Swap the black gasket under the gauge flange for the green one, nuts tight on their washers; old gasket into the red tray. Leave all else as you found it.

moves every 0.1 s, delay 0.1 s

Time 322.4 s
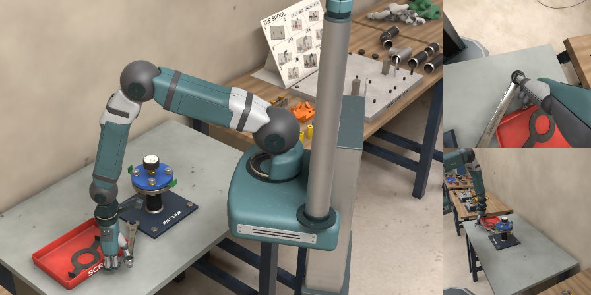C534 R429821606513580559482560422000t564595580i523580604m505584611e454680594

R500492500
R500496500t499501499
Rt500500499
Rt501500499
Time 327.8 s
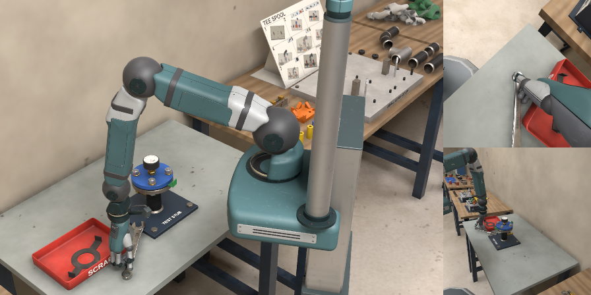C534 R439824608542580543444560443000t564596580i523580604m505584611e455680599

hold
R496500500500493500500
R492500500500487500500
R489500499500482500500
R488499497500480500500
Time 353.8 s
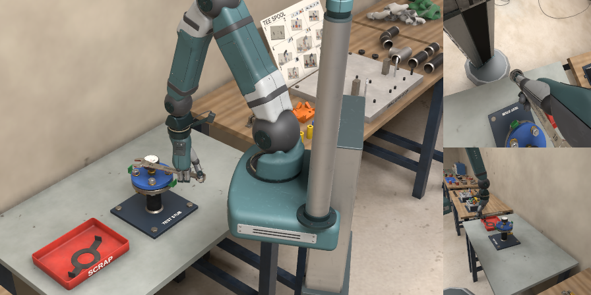C534 R481776645511580559486560421000t565595580i523562592m505558593e500635612

R553510547500485500500
R547521542500487500500
R539530535500489500500
R527531524500493500500
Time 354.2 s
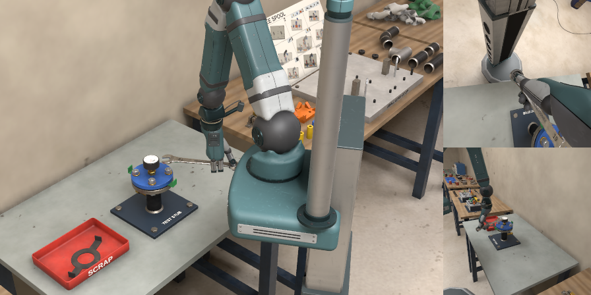C534 R501782663499580560502560420000t565595580i523562592m505558593e510638626

R517525515500496500500
R508514507500498500500
hold
hold
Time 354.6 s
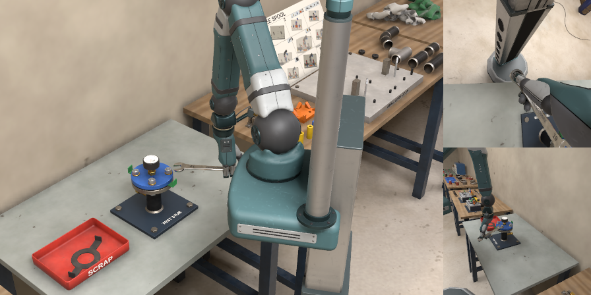C534 R507790668495580560507560420000t565595580i523562592m505558593e512646638

hold
hold
R495504498500503500500
R490508496500505500500
R487507496
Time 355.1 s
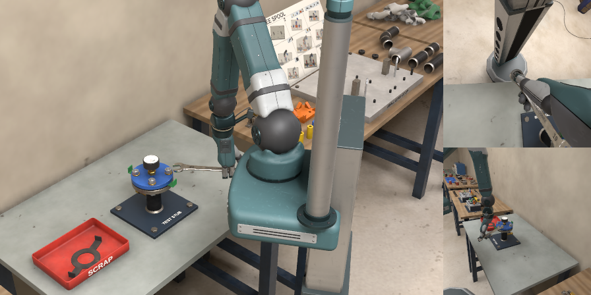C534 R506791668497580560504560420000t565595580i523562592m505558593e512646638

R486503498
R486500499
R488499498
R493499499
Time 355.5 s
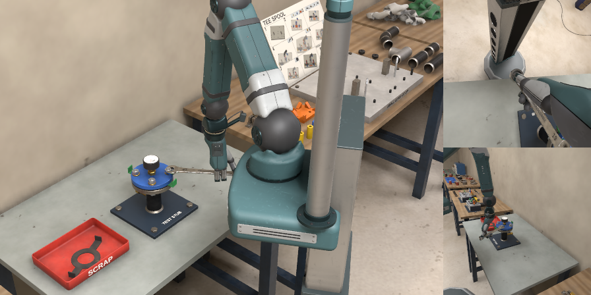C534 R500793667498580560503560420000t566595580i523562592m505557593e507648638

hold
hold
hold
R498500494500505501500
R498500487500510501500
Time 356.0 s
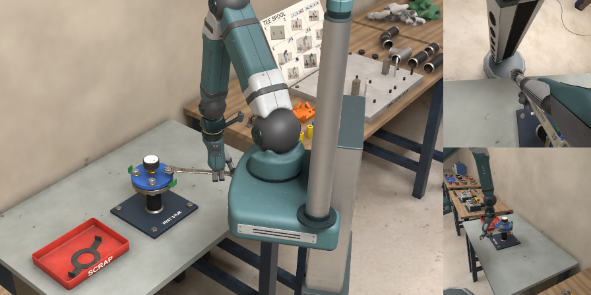C534 R499793667498580560503560420000t566595579i523562592m505557593e506648638

R497499479500516500500
R496499475500520500500
R494499473500521500500
R493499474500520500500
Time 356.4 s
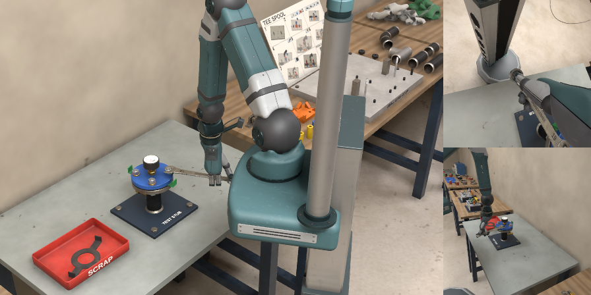C534 R499793659510580559488560421000t567594579i523562592m505557593e504647635

R493499478500517500500
R494500483500513501500
R496500490500508501500
hold
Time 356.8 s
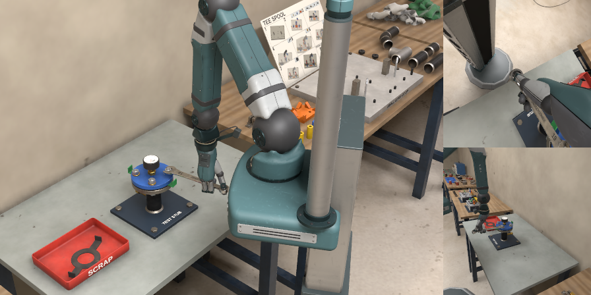C534 R497793651523580555470560426000t567594580i523562592m505557593e500647632

hold
hold
R498499498500501500500
R497499496500503500500
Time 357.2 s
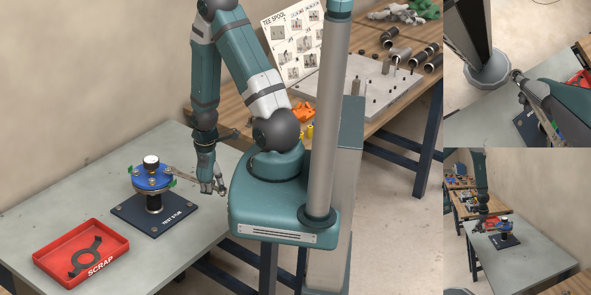C534 R497793650525580555468560427000t566594580i523562592m505557593e499647631

R497499494500505501500
R496499493500505501500
R496499493500505501500
R496499493500505500500
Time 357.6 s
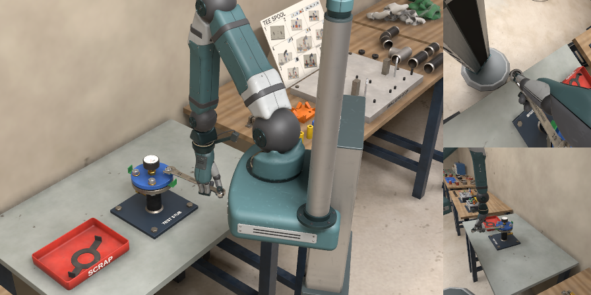C534 R496793648527580553464560429000t566594580i523562592m505557593e498647630

R496499494500505500500
R496499493500505500500
R496499493500505501500
R495499493500505501500
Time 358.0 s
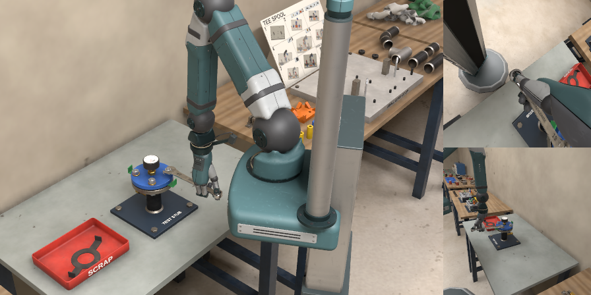C534 R495793646531580551459560431000t566594580i523562592m505557593e497646629

R495499494500505501500
R495499494500505500500
R495499494500505500500
R495499494500505500500
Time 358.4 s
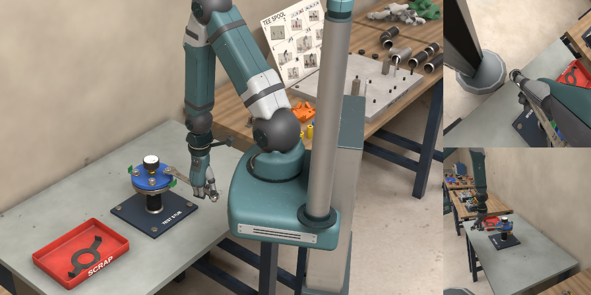C534 R494793644534580549455560434000t567594580i523561592m505557593e496646628

R495499493500505501500
R495499493500506501500
R495499494500506500500
R495499494500505500500
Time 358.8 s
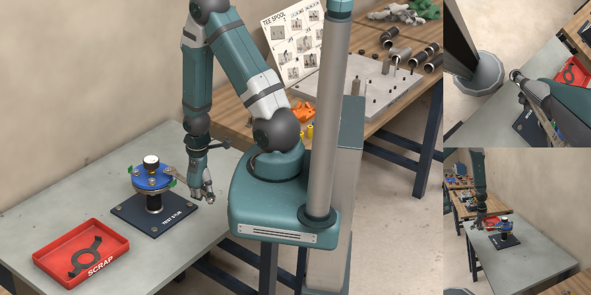C534 R493793641538580547450560437000t566594580i523561592m505557593e494646627

R494499494500505501500
R494499494500505501500
R494499494500505500500
R494499494500505500500
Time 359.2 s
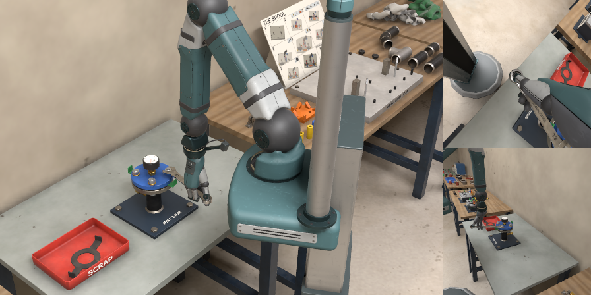C534 R491793640540580545447560441000t567594580i523561592m505557593e493646626

R494499494500505500500
R494499494500505501500
R493499494500505501500
R493499494500505501500
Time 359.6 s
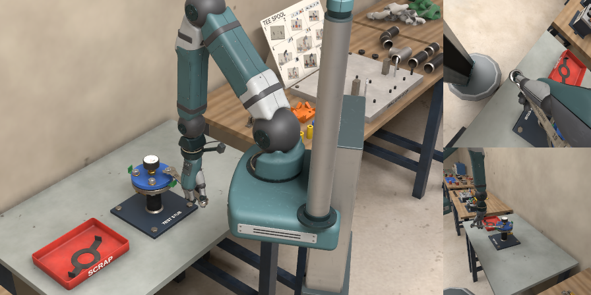C534 R490793638543580542443560444000t567594580i523561592m505557593e492646625

R493499494500505500500
R493499495500505500500m500500499
R493499495500505500500
R493499495500506501500
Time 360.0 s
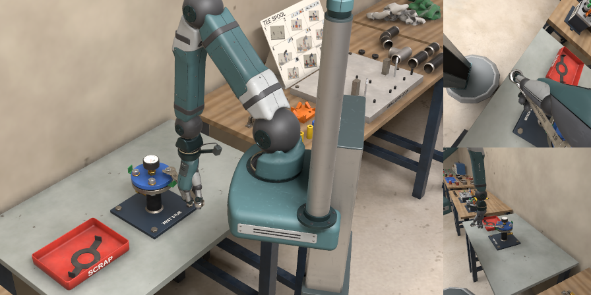C534 R488793636546580539440560448000t567594580i523561592m505557593e490647623

R493499495500506501500
R492499495500505501500
R492498495500505500500
R492498495500505500500
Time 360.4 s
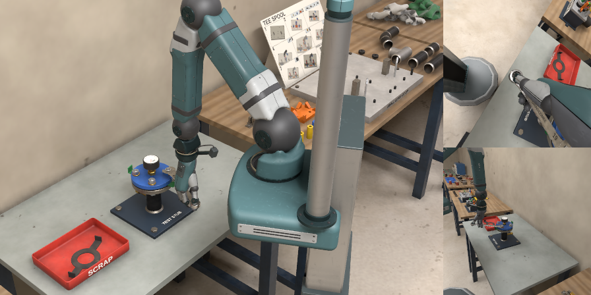C534 R486793634548580536436560452000t567594581i522561592m505556593e489647622

R492499495500505501500t498502499
R492499495500505501500
R492499495500505501500
R492499496500505501500
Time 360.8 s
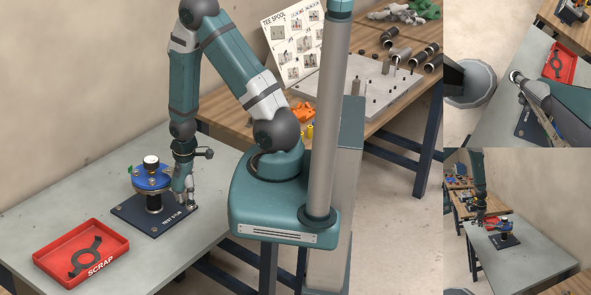C534 R485793632551580533433560456000t567594581i522561592m505556593e488647621

R492499496500505500500
R491499496500505500500
R491499496500505501500
R491499496500505501500i500500499
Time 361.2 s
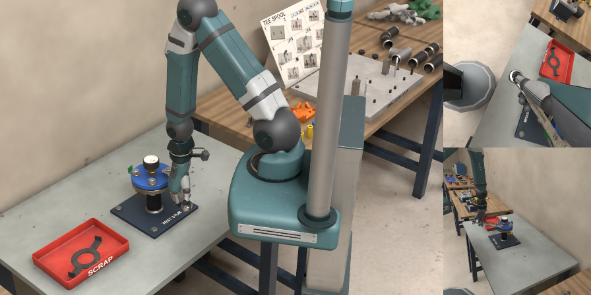C534 R483793631553580529431560461000t567593581i522561592m505556593e487647620

R491498496500506500500
R491498496500506500500
R490499496500505501500
R490499496500505501500
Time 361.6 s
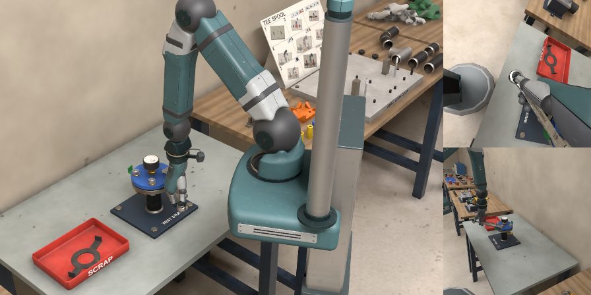C534 R481793630555580525428560466000t567593581i522561592m505556593e486647619

R490499497500505501500
R490499497500505501500
R490499497500505501500
R490499497500506500500
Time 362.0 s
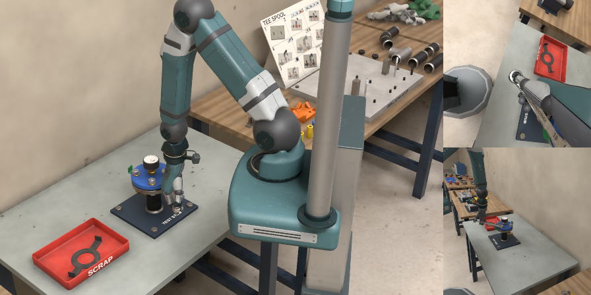C534 R479793629556580522426560470000t567593581i522561592m505556593e485647618

R490498497500506500500
R489498497500505501500
R489499498500505501500
R489499498500505501500
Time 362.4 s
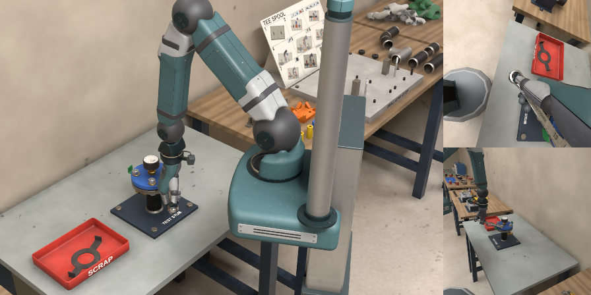C534 R476793627557580518424560475000t567593581i522561592m505556593e484648617

R489499498500505500500i500500499
R488498498500505500500
R488498498500506501500
R488498498500506501500
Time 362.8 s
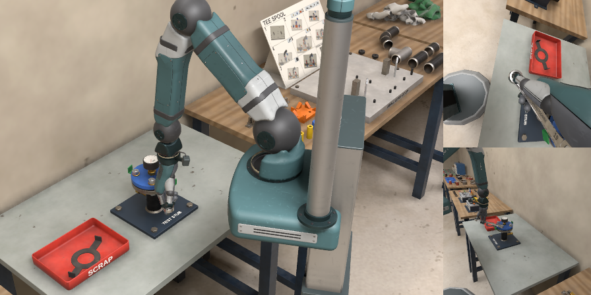C534 R474793627559580515423560480000t567593581i522560592m505556593e483648616

R488499498500505501500i500500499
R488499499500505501500
R488499499500505501500
R488498499500506500500
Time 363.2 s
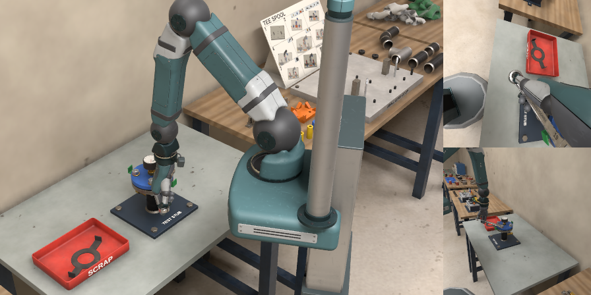C534 R472793626559580511422560485000t567593582i522560592m505556593e482649616

R488498499500506500500i500500499
R487498500500505501500
R487499500500505501500
R487499500500506501500
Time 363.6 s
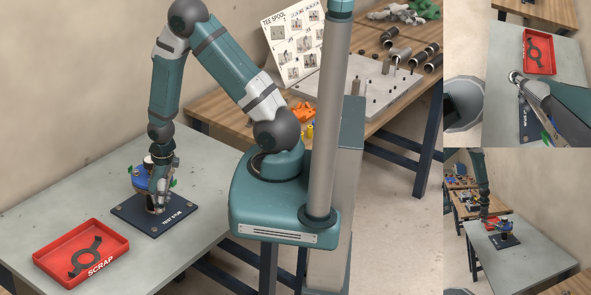C534 R470793625560580507421560490000t567593582i522560592m505556593e481649615

R487498500500506501500i500500499
R487498500500506501500
R487498501500505500500
R487499501500505500500
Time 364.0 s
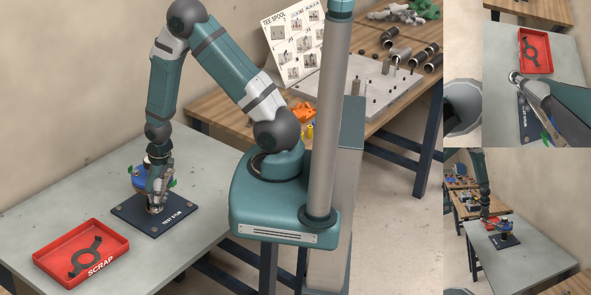C534 R467793625560580503420560496000t567592582i522560592m505556593e481649615

R486499501500506501500
R486498501500506501500i500500499
R486498501500506501500
R486498502500506501500
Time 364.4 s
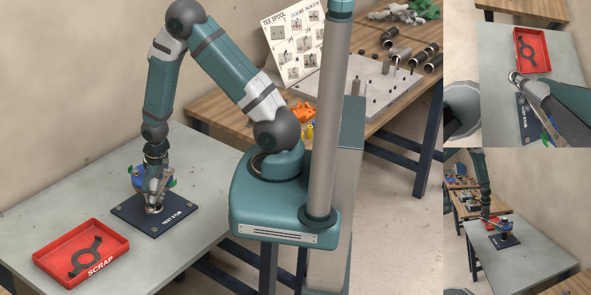C534 R465793624560580499420560501000t567592582i522560592m505556593e480650615

R486499502500506501500
R486498502500506500500
R486498502500506500500
R485498503500506501500i500500499
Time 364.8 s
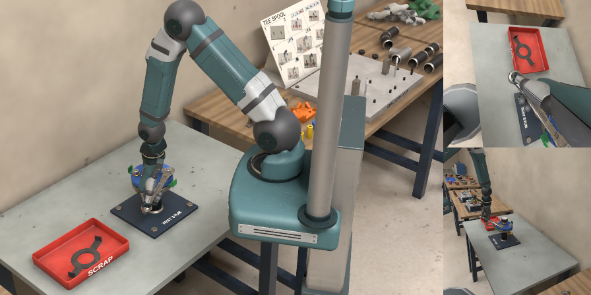C534 R463793624560580495421561506000t567592582i522560592m505556593e479650614

R487498503
R489498503500503501500
hold
Ri500500499
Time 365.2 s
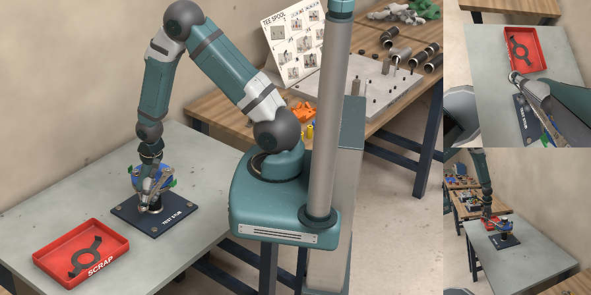C534 R461793624560580493421560509000t567592582i522559592m505556593e479651614

hold
R495498502500499501500
R500498502500495501500
R505498500500492500500
R507499496500492500500
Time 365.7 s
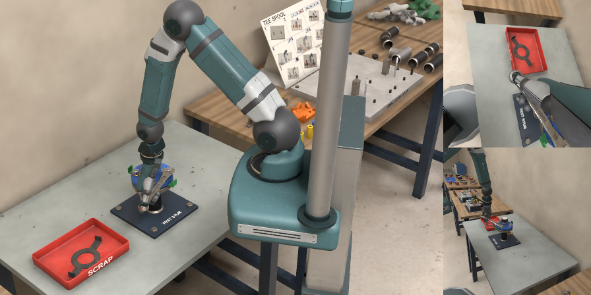C534 R462793624560580496420560506000t566594581i522560592m505556593e479650614

R507499491500494500500
R505499486
R502499487m500499499
hold
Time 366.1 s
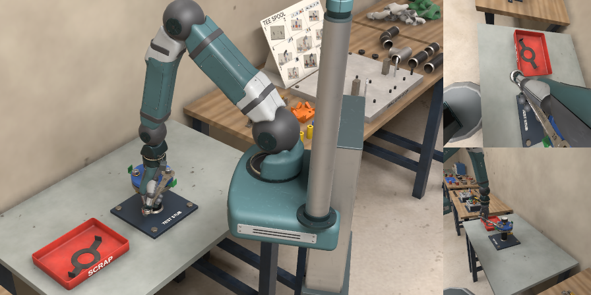C534 R464792621560580500420560500000t566595580i522560592m505557593e479649612

hold
hold
hold
R501494495
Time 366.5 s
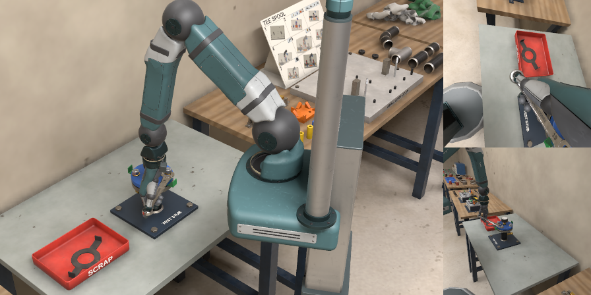C534 R464792620560580500420560500000t566595580i522560592m505556593e479649611

R504489490500498500500m500501500
R517488491500488500500i500499498m500503501
R532492497500478500500m500504501
R541497505500470500500i500498497m500504501
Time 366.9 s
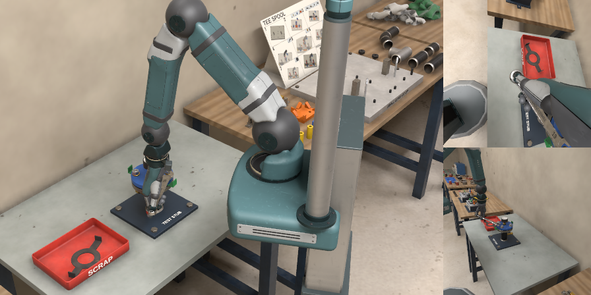C534 R468789617560580506421560492000t566594580i522561591m505557594e481646609

R544500510500467500500t498502500m500503500
R542501516500468500500t497502500
R539500521500470500500i500498498m500502499
R535500527500472500500i500497498
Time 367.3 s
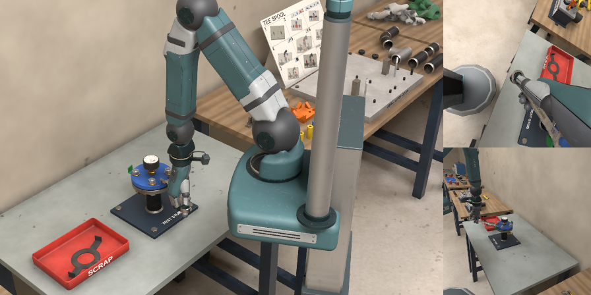C534 R485789623551580532432560458000t567594580i522561590m505560594e487643613

R533501531500474500500
R529501533500477500500t496503499i500497498
R526501532500480500500t495503499
R519500526500484500500i500497498
